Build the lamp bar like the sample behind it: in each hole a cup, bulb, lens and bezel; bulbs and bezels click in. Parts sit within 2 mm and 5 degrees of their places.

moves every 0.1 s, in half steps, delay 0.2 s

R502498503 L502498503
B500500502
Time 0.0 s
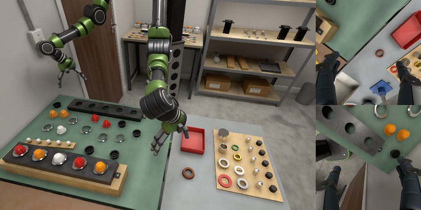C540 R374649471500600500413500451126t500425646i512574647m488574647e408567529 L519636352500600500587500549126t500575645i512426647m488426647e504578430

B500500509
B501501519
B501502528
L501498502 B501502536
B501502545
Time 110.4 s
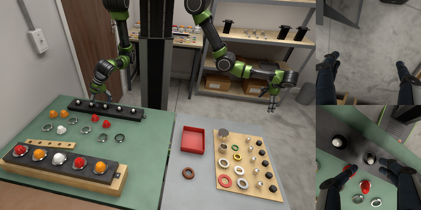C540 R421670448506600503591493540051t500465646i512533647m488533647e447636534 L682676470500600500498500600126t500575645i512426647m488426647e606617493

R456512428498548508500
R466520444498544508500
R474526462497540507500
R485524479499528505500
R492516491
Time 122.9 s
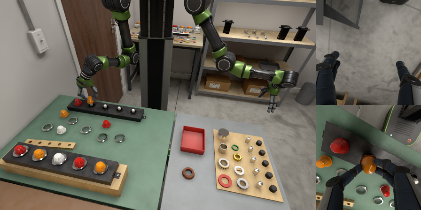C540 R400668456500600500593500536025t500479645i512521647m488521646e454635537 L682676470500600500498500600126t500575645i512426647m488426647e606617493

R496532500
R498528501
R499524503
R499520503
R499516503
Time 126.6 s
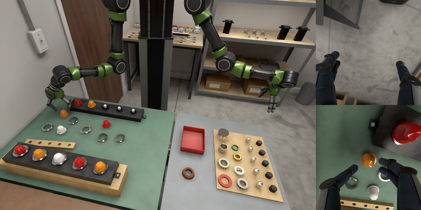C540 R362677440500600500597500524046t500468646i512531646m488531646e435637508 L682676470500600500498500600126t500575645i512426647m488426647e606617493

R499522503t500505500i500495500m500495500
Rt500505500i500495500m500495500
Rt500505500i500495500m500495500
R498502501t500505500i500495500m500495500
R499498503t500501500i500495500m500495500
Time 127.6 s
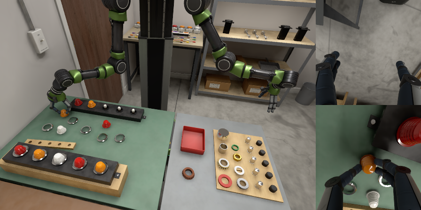C540 R363681440500600500597500526027t500478646i512521647m488521646e436637509 L682676470500600500498500600126t500575645i512426647m488426647e606617493

R624456507501478497500t500507498m500493498
R632464509502476499500
R635472510502474499500
R636476508500472500500
R638480507499472498500
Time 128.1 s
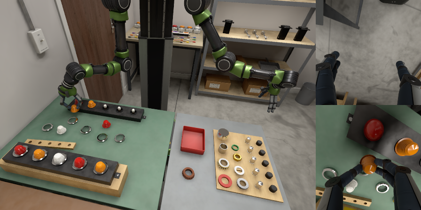C540 R386671441500600500592500540025t500479645i512521647m488521646e445638521 L682676470500600500498500600126t500575645i512426647m488426647e606617493

R638482507499472498500
R639484509501472497500
R639486509501472497500
R638488507501470497500
R638492507499472498500
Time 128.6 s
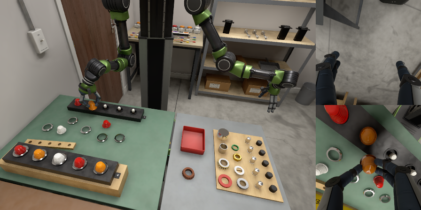C540 R414667442499600500582501557025t500479645i512521647m488521646e447636533 L682676470500600500498500600126t500575645i512426647m488426647e606617493

R638492507499472498500
R641494508499472498500
R641496508501474497500
R638498507501474497500
R632502506501476497500
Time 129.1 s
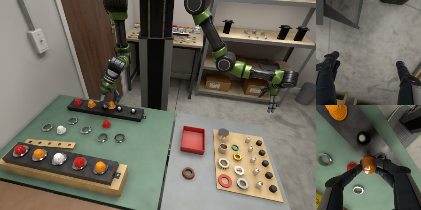C540 R442665443499600500570501572025t500479645i512521647m488521646e440636536 L682676470500600500498500600126t500575645i512426647m488426647e606617493

R615506505501478497500
R593512507501480497500
R559512504
R530512503499492498500
hold
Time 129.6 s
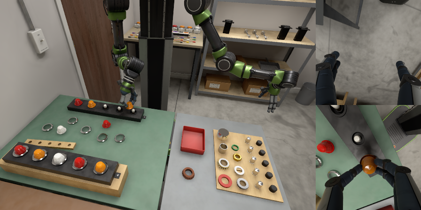C540 R465666444499600500558500581025t500479645i512521647m488521646e437637531 L682676470500600500498500600126t500575645i512426647m488426647e606617493

hold
hold
hold
R497512499503500498500
R496524498506500499500
R496532498506500499500
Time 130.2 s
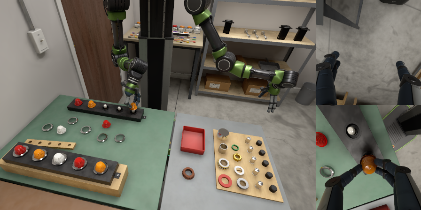C540 R469667444500600500556500583025t500479645i512521647m488521646e437637530 L682676470500600500498500600126t500575645i512426647m488426647e606617493

R496534500
R497530502
R497526502
R498520501
R498516501
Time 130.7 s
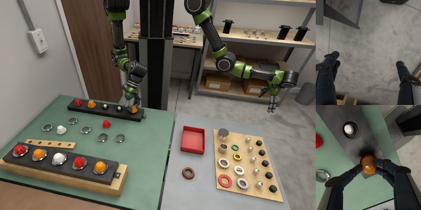C540 R468674443501600503556497583025t500479645i512521647m488521646e437637531 L682676470500600500498500600126t500575645i512426647m488426647e606617493

hold
hold
hold
hold
Rt500503500i500496499m500496499
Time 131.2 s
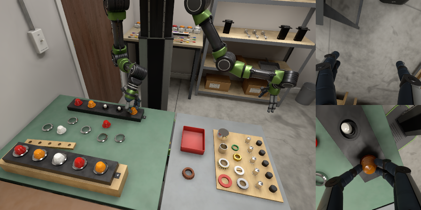C540 R468676443501600503556497583025t500479645i512521647m488521646e437637531 L682676470500600500498500600126t500575645i512426647m488426647e606617493

R499500503500498500500t500501500i500500501m500500501
Rt500499500i500502500m500502500
R499496503t500498500i500503500m500503500
R497482502t500496499i500504499m500504499
R493464500499502498500t500491500i500508500m500508500
R477448488497506499500t500489500i500510500m500510500
R454446474498508501500
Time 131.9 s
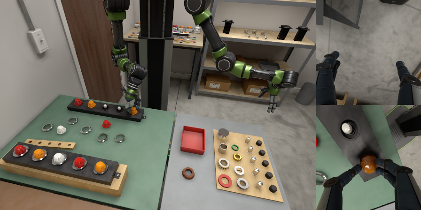C540 R468675444500600503555497584033t500475645i512525646m488525646e437637531 L682676470500600500498500600126t500575645i512426647m488426647e606617493

R425460457498510501500i500504500
R402480443498510501500
R388498435498512501500
R383510431498512501500t500499501
R384518432497512502500
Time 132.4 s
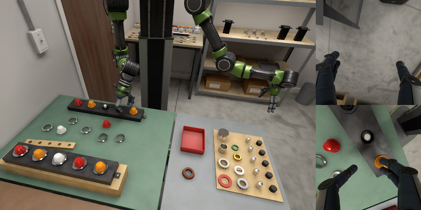C540 R454667435501600502560498580051t500466645i512533647m488534646e441637527 L682676470500600500498500600126t500575645i512426647m488426647e606617493

R389526437497510502500
R407532447497510502500
R429536461498508501500
R456530478498506501500
R478522490
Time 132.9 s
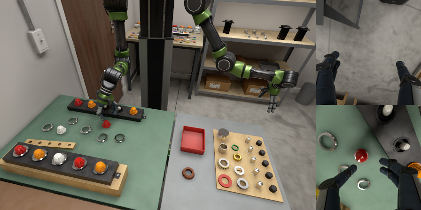C540 R434672423501600501566499575052t500465646i512533647m488534646e444638519 L682676470500600500498500600126t500575645i512426647m488426647e606617493

hold
hold
hold
hold
R498514501t500506500i500495500m500495500
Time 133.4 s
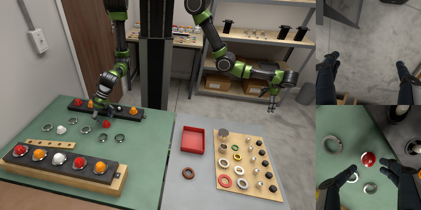C540 R431675421500600500567500574052t500465646i512533647m488534646e444638518 L682676470500600500498500600126t500575645i512426647m488426647e606617493

R498528501
R498538501t500506500i500495500m500495500
R498538501t500506500i500495500m500495500
R498530501t500506500i500495500m500495500
R499522503t500506500i500495500m500495500
Rt500506500i500495500m500495500
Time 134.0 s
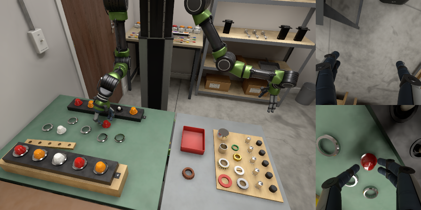C540 R431680421500600500567500574039t500472646i512528647m488528646e444638519 L682676470500600500498500600126t500575645i512426647m488426647e606617493

Rt500506500i500495500m500495500
R498502501t500506500i500495500m500495500
R498498501t500503499i500499500m500499500
R499486503t500505498i500496499m500497499
R502468511500502500500t500509496i500493497m500495498
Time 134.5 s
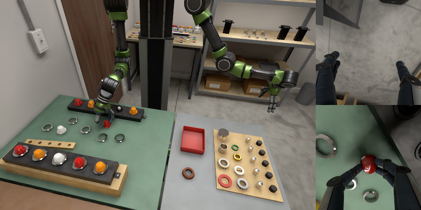C540 R431683421500600500567500574026t500479647i512523647m488522647e444638520 L682676470500600500498500600126t500575645i512426647m488426647e606617493

R512446528t500509496i500492497m500493497
R523430549500504500500t500509497i500492498m500492498
R535430573
R545436590500504500500
R550450601m500493498
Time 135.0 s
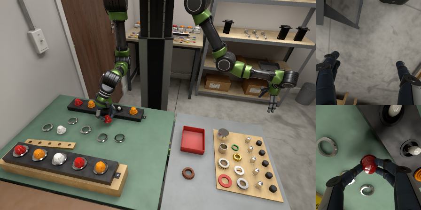C540 R435673427500600500568500573025t500480645i512522647m488522646e444638524 L682676470500600500498500600126t500575645i512426647m488426647e606617493

R551462603500504500500
R542482589
R534498571502504499500
R520508544
R510510524
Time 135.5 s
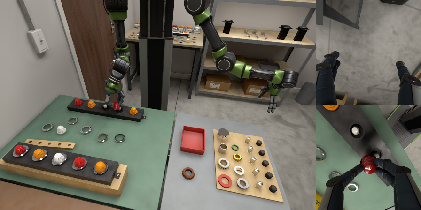C540 R444666444499600499570501572025t500480645i512522647m488522647e441636537 L682676470500600500498500600126t500575645i512426647m488426647e606617493

hold
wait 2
R498500501
hold
hold
R497512499503500498500
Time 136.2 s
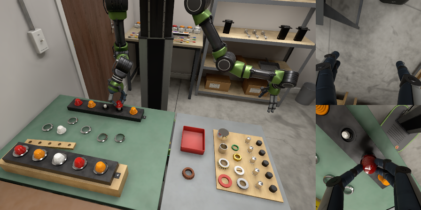C540 R446667448500600500570500571025t500480645i512522647m488522647e438635541 L682676470500600500498500600126t500575645i512426647m488426647e606617493

R496524498505500497500
R496532498
R496532498
R497528502
R497524502
R497520502
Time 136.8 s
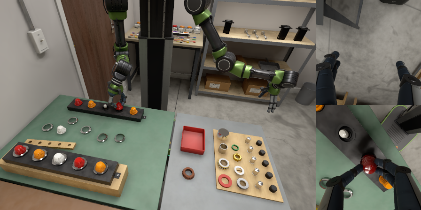C540 R446672447501600503570497571025t500480645i512522647m488522647e439635541 L682676470500600500498500600126t500575645i512426647m488426647e606617493

R498516501
hold
hold
hold
Rt500508498i500491497
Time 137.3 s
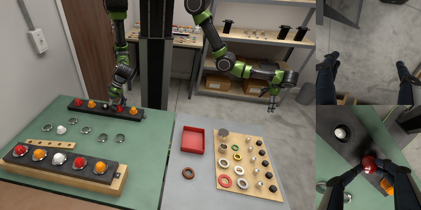C540 R445676447501600503570497571025t500480645i512522647m488522647e439635541 L682676470500600500498500600126t500575645i512426647m488426647e606617493

hold
hold
R498500501500498500500t500504499i500496499m500497499
Rt500501500i500501500m500501500
Rt500499500i500502500m500502500
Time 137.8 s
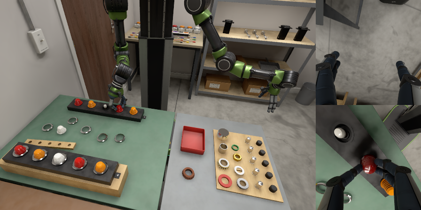C540 R445676447501600503570497571025t500480646i512522646m488522646e439635541 L682676470500600500498500600126t500575645i512426647m488426647e606617493

R498496501t500497500i500503500m500503500
R498480504t500496500i500503500m500504500
R494460501500502500500t500491500i500507500m500507500
R471446487500504500500t500488500i500509500m500509500
R443444472500508500500
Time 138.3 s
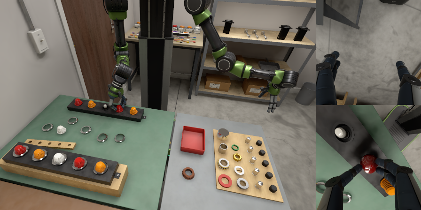C540 R445675447501600503570497571033t500476646i512526647m488526647e439635541 L682676470500600500498500600126t500575645i512426647m488426647e606617493

R411458454498510501500
R390476443498510501500
R376492435498510501500
R371502434498510501500
R368506433498510501500
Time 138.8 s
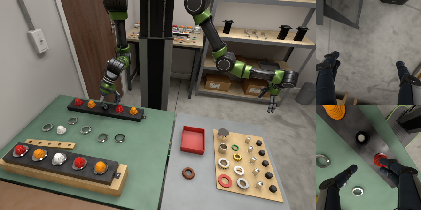C540 R432666440501600502574497568052t500465646i512534647m488534647e444637531 L682676470500600500498500600126t500575645i512426647m488426647e606617493

R368510433498510501500
R368512433497512502500
R370514432497512502500
R370516432497512502500
R370518432499510503500
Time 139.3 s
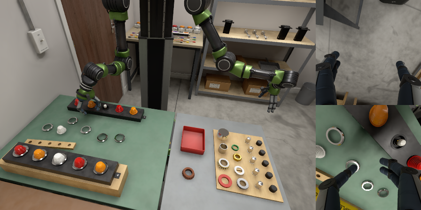C540 R406668426501600502578498562052t500465646i512534647m488534647e442638513 L682676470500600500498500600126t500575645i512426647m488426647e606617493

R372520432499510503500
R377520437498510501500
R394522445497510502500
R415522456497508502500
R447520471
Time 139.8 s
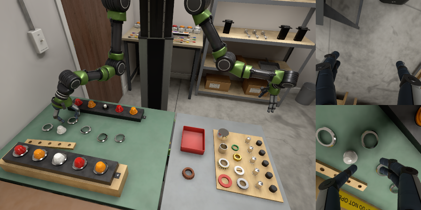C540 R383671413501600501582499557052t500465646i512534647m488534647e434635498 L682676470500600500498500600126t500575645i512426647m488426647e606617493

R473514486498504501500
hold
hold
hold
hold
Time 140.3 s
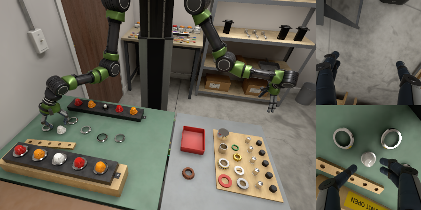C540 R372675407501600500585499553052t500465646i512534647m488534647e429632491 L682676470500600500498500600126t500575645i512426647m488426647e606617493

R499514503t500505500i500495500m500495500
R499528503
R499540503t500505500i500495500m500495500
R499540503t500506500i500495500m500495500
R499532503t500506500i500495500m500495500
R499522503t500506500i500494500m500495500
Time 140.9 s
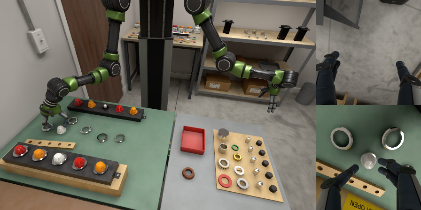C540 R372678407500600500585500553043t500469646i512530647m488530647e429633491 L682676470500600500498500600126t500575645i512426647m488426647e606617493

Rt500506500i500495500m500495500
Rt500506500i500494500m500495500
Rt500506500i500494500m500495500
R499498503t500502500i500499500m500499500
R503486505t500505498i500496498m500497499
